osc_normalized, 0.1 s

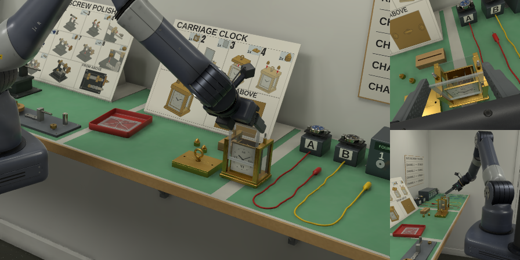R 520 -358 157, 77 21 -60, 25 -97 -1, 79. Camera -561 -1279 697, 66 66 -37, 72 -69 6

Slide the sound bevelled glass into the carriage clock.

[0.000, 0.001, -0.051, 0.000, 0.000, 0.000, -0.33]
